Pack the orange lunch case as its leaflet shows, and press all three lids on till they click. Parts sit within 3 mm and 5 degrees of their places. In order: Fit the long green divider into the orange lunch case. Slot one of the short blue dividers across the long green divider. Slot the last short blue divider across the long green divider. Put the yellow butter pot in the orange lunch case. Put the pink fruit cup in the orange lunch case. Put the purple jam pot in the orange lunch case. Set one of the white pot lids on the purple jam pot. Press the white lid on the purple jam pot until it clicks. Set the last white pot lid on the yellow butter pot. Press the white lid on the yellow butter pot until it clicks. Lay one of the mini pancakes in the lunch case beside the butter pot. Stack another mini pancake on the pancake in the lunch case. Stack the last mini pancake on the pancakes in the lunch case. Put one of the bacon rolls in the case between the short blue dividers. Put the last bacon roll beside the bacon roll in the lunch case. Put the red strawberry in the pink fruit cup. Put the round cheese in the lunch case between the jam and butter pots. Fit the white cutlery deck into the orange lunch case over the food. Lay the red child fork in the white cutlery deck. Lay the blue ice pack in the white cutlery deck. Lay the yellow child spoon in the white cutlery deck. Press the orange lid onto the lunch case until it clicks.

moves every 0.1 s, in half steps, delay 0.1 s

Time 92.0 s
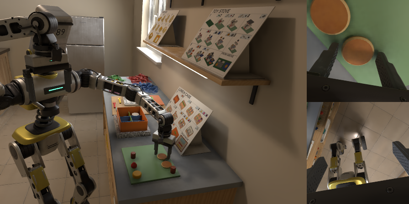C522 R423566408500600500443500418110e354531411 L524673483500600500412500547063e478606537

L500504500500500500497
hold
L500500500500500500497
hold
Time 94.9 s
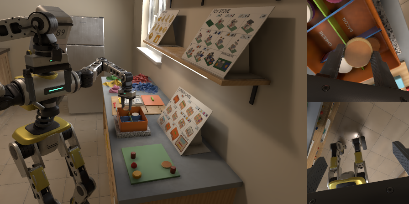C522 R423566408500600500443500417110e354531411 L461646575501600500412501547045e406585622

L477502538
hold
hold
L500500500
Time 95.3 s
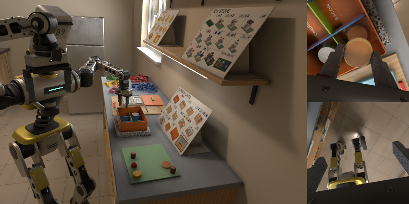C522 R423566408500600500443500418110e354531411 L458647580500600500412500547045e399584621

L500502500
L500520500
L501542502
L501558502
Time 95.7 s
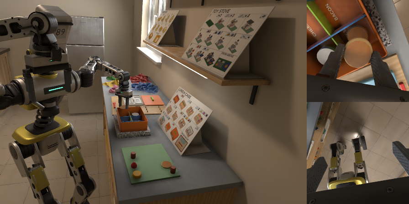C522 R423566408500600500443500418110e354531411 L458651580500600500412500547045e400584621

L500562500e520508500
L500560500e518510501
L500552500e520506500
L500538500e516502501
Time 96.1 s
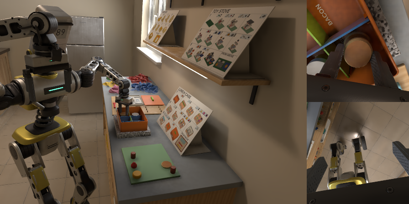C522 R423566408500600500443500418110e354532411 L459664580500600500412500547045e404585622

L499524498e510504500
L500512500
hold
hold
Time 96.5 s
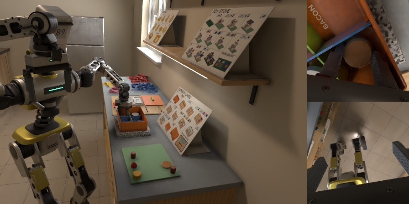C522 R423566408500600500443500418110e354532411 L459667580500600500412500547045e406585622

hold
L500500500500500500511
hold
hold
hold
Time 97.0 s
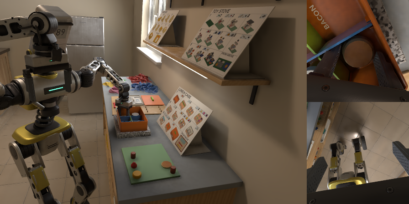C522 R423566408500600500443500418110e354532411 L459667580500600500412500547056e406585622

L498486501
L500458500
L500432500
L499418498e472498499
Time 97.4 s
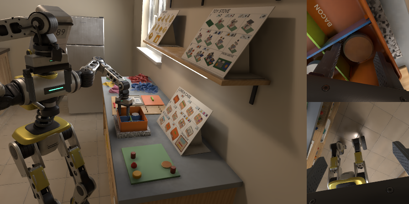C522 R423566408500600500443500418110e354532411 L459659580500600500412500547056e403584621

L506420488500504500500
L523432462502510499500
L540452434503516500500
L555478412504524499500
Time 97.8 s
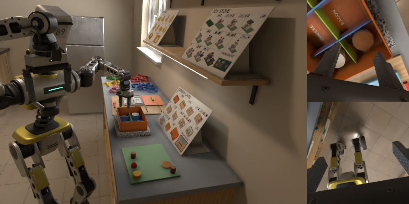C522 R423566408500600500443500418110e354531411 L463644573501600501415500553056e410584621

L563496398505528496507e647522474
L565502394505528496500
L563504395505526496500
L563510395502528496500
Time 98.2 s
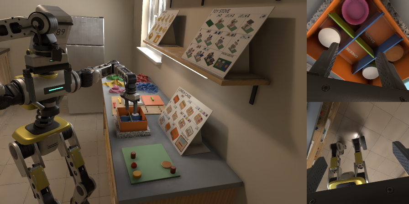C522 R423566408500600500443500418110e354531411 L477644551504600505428499569063e442589612

L563514395502528496500
L563518395504528495500
L563522395504528495500
L563522395501528494500
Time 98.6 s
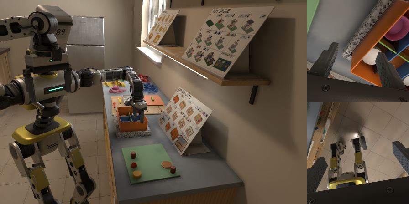C522 R423566408500600500443500418110e354531411 L491648528507600506444499583063e464594593

L564522397501528494500e561514402
L564524397502528493500
L564522397502528493500
L564522397501528494500
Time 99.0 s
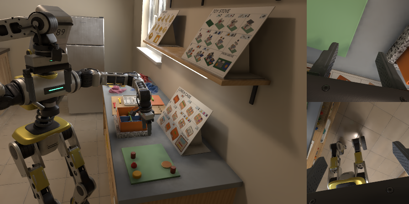C522 R423566408500600500443500418110e354532411 L505653506512599506462499592063e476597571

L564522397499528493500
L566522396499528493500
L566522396499528493500
L566522396499528493500
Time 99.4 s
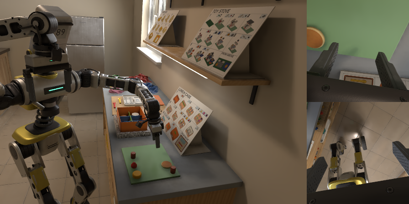C522 R423566408500600500443500418110e354532411 L518658483516599503481500598063e480600547

L560518408499526493500
L548514428499520493500
L534510453501514494500
L518504478
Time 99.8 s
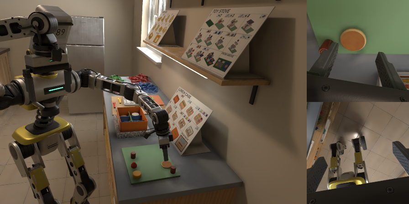C522 R423566408500600500443500418110e354532411 L528661467520598501496499600063e476601525

L508500497
hold
hold
hold
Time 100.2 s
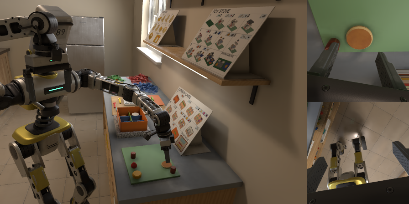C522 R423566408500600500443500418110e354532411 L529661466521598501497500600063e476601524

L501520502
L501538502
L501546502
L503540500
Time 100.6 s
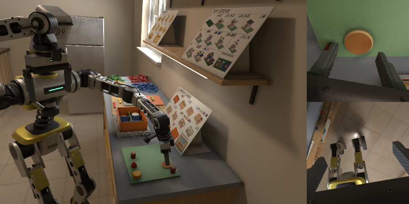C522 R423566408500600500443500418110e354532411 L529668466521598501497500600063e475604523

L501532502
L500522500
hold
L500502500500500500497
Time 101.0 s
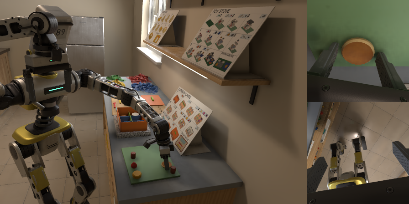C522 R423566408500600500443500418110e354532411 L529673466521598501497500600063e474606522

hold
hold
L502500499499500498497
hold
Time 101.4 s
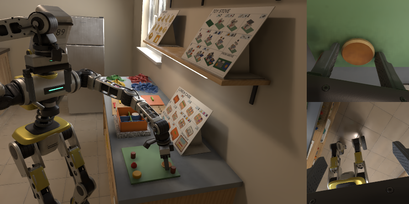C522 R423566408500600500443500418110e354532411 L529673466521598501497500600057e474606522

L500500500500500500497
hold
L500500500500500500497
hold
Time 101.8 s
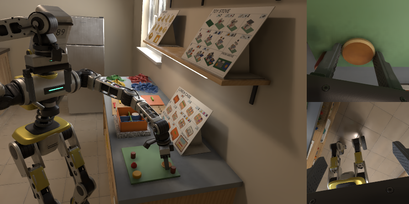C522 R423566408500600500443500418110e354532411 L529673466521598501497500600053e474606522

hold
L500500500500500500497
hold
L498496501
L498470501500500500497
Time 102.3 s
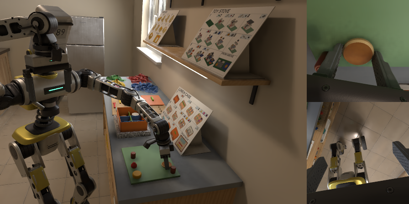C522 R423566408500600500443500418110e354532411 L529673466521598501497500600050e474606522

L496442508500494500500
L480434536500478500500
L461442568500460500497
L449458590500446503500
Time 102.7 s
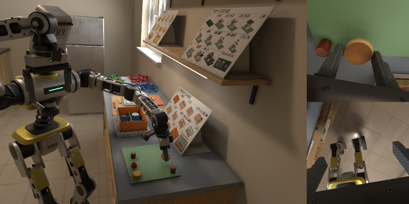C522 R423566408500600500443500418110e354532411 L525660474521598504481500598048e479601535

L440472599500438503500
L438480603501434502500
L438482606501434502497
L437480605501434502500
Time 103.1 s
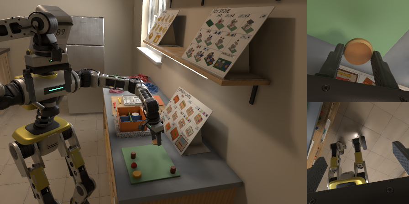C522 R423566408500600500443500418110e354532411 L512655496517598513439501579046e479599557

L435480606501434502500
L437480605501434502500
L436480603500434503500
L436480603500434503500
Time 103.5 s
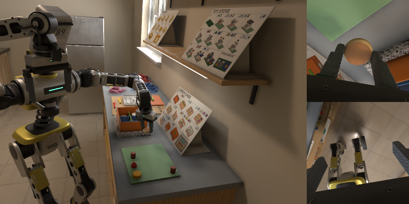C522 R423566408500600500443500418110e354532411 L498650518509598519409501541045e474597577

L434482604501434502500
L434486604501434502500
L434490604501434502500
L436494603501434502500
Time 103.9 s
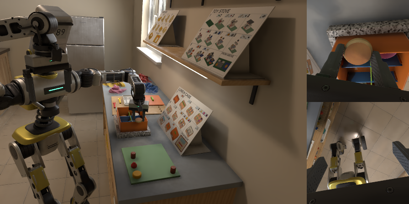C522 R423566408500600500443500418110e354532411 L484647540499598521400501494045e461594597

L434498601501434502500
L434502601498434501500
L434500601498434501500e383470571
L436500600501434502500e379472556
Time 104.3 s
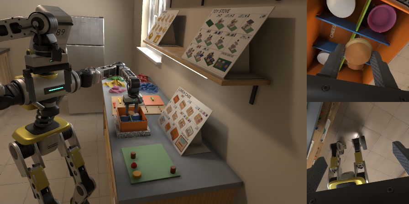C522 R423566408500600500443500418110e354532411 L470646562490598517415500447045e438587614

L440500595501438502500e378474542
L452500578500450500500e394478526
L466500557500462500500e421488516
L480500530501480502500
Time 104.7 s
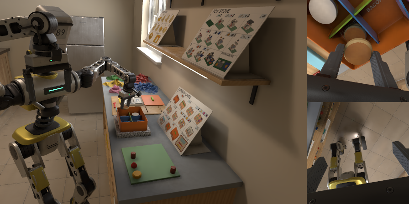C522 R423566408500600500443500417110e354532411 L459646579484598512441500419045e416583621

hold
hold
hold
L500518503500500500500
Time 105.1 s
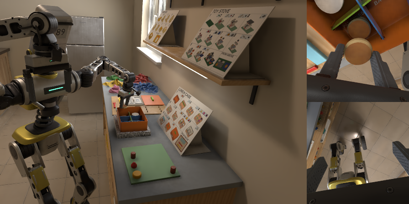C522 R423566408500600500443500418110e354531411 L458646580483598512444500417045e414582621

L499540506
L501554504
L501556502
L500550500
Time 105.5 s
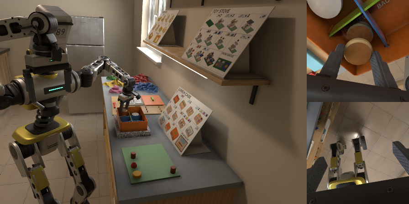C522 R423566408500600500443500418110e354531411 L458657581483598512444500417045e417582620

L500542500e510510500
L500530500e506510501
L500520500e509500498
Le503500500
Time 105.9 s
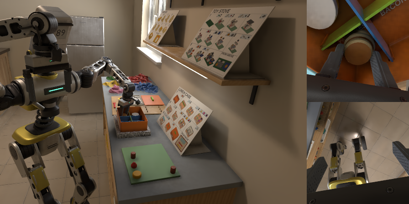C522 R423566408500600500443500417110e354532411 L458664581483598512444500417045e419583620

hold
hold
L500500500
L500500500500500500511
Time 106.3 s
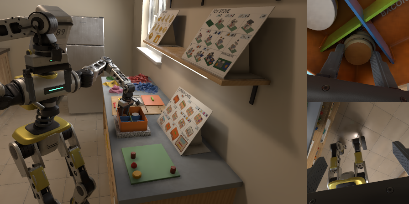C522 R423566408500600500443500418110e354532411 L458664581483598512444500417045e419583620

hold
hold
hold
L500496500
L500468500
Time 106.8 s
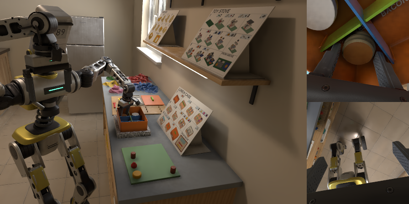C522 R423566408500600500443500418110e354532411 L458664581483598512444500417056e419583620

L502438499
L502418496
L507416487499500498500
L530438451496500495500
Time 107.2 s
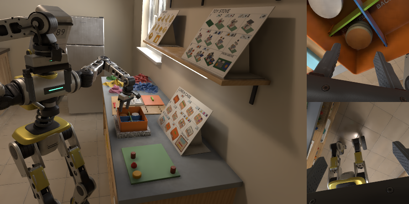C522 R423566408500600500443500418110e354532411 L459648580484598511444500417056e415582621

L552466414494502492497
L566490393493502491500
L567502387491502489497
L567508387490502487500
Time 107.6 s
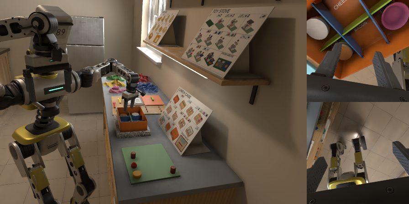C522 R423566408500600500443500418110e354532411 L472644559491599507443500418050e437586615

L568512389490502487497
L570516388491502489500
L568520389491502489497
L568520389492502486500e578520422
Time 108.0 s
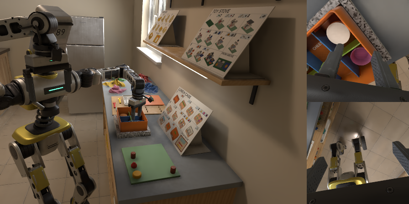C522 R423566408500600500443500418110e354532411 L487647535499600501441500419044e458593600

L568520389492502486497
L570518388490502487500
L569520390490502487500
L569518390490502487500
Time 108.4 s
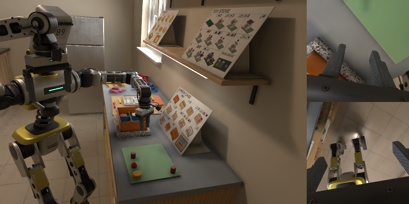C522 R423566408500600500443500418110e354532411 L502652510507600494440500420041e472597581

L569518390492502486500
L569518390492502486500
L569520390490502487500
L569520390490502487500
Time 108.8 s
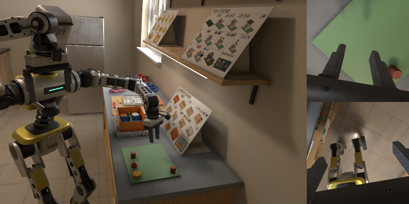C522 R423566408500600500443500418110e354532411 L516656486515598488439500420041e479601559

L571518392490502487500
L569516396492502486500
L565516401492502486500
L558514415493502488500
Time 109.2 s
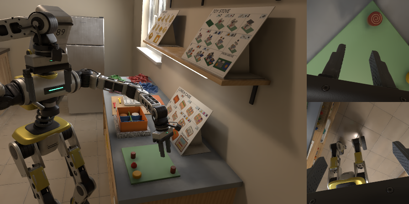C522 R423566408500600500443500418110e354532411 L530660463523596482438500421041e478603533

L547510433494500492500
L529504462496500495500
L513500487499500496500
hold
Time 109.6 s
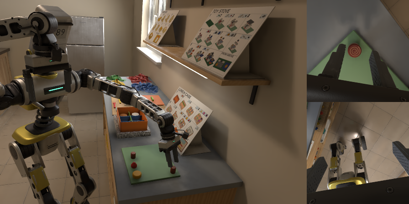C522 R423566408500600500443500418110e354532411 L536661453526594479438500421041e473603518

hold
hold
hold
L501502502
L501502504
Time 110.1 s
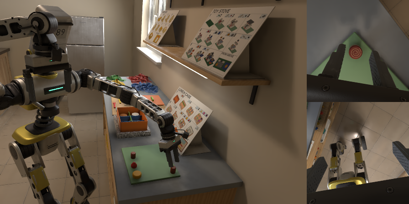C522 R423566408500600500443500418110e354532411 L537661454527594479438500421041e473603518

hold
hold
hold
L500524500
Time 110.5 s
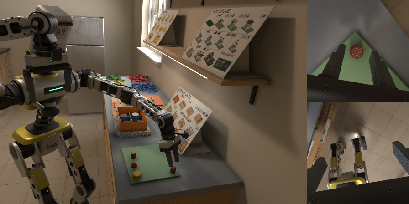C522 R423566408500600500443500418110e354532411 L536661454527594479438500421041e474603519

L500546500
L499546498
L499532498
L500516500
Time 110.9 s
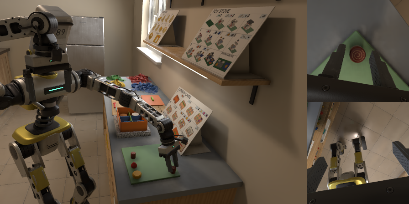C522 R423566408500600500443500418110e354532411 L536670454527594479438500421041e472607516

L500506500500500500497
L500500500500500500496
L500500500
L500500500500500500497
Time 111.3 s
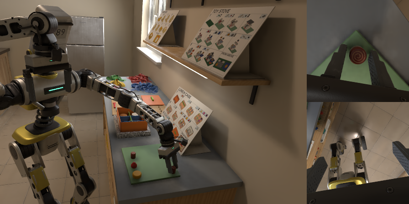C522 R423566408500600500443500418110e354532411 L536670454527594479438500421037e471607516

hold
L500500500500500500497
hold
L500500500500500500497
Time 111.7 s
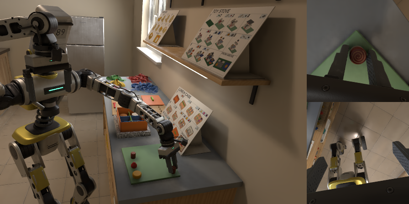C522 R423566408500600500443500418110e354532411 L536671454527594479438500421031e471607516

hold
L500500500500500500497
hold
hold
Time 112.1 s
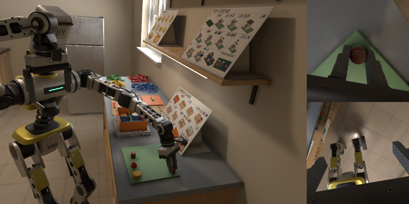C522 R423566408500600500443500418110e354532411 L536671454527594479438500421025e471607516

L500500500500500500497
hold
L500494500500502500496
L495468506500506500509
L488444517500510500497
L475448540500522500500
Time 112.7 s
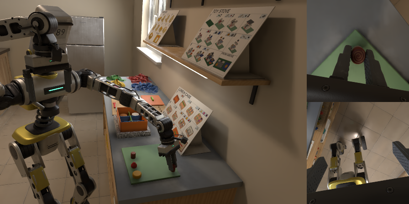C522 R423566408500600500443500418110e354532411 L535664456526594478435500424023e475605523

L459464557500534500500
L448476570500542500496
L438478583500550503509
L428480594500556503497e498488631
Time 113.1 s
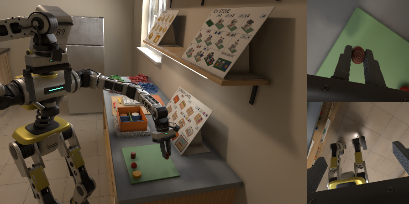C522 R423566408500600500443500418110e354532411 L524658470519594471415501447021e479604549

L425480599501560502496
L424480602501560502509
L424480602500560503497
L424480602500562503500
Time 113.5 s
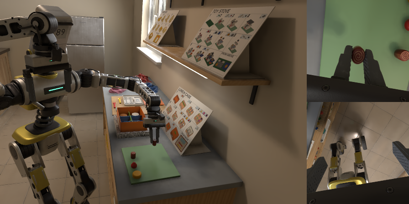C522 R423566408500600500443500418110e354532411 L508653492505594466401501488021e474601575

L424480602501562502509
L426480603500562500500
L426480603500560500500
L425480606501560502500
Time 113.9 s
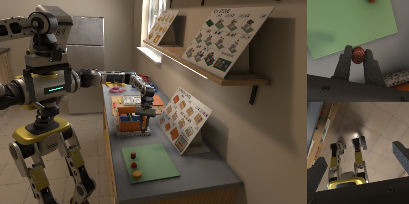C522 R423566408500600500443500418110e354532411 L492649514490594468405501532021e463596595

L427480605501562502500
L427480605500562503500
L425484606500562503500
L427490608501562502500
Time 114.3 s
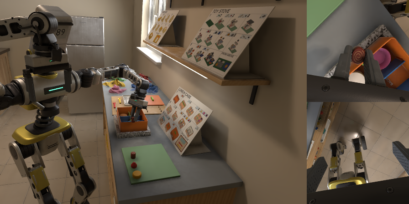C522 R423566408500600500443500418110e354532411 L475644536476594475429500570021e447589609

L429496608501560502500e419470545
L433498603500556500500e419478535
L445500583500548500500
L461500558501534502500
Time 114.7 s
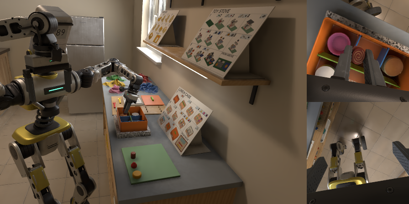C522 R423566408500600500443500418110e354532411 L461644557469594487462501593021e430583617

L482500529501518502500
hold
L501500502
hold
L501506502
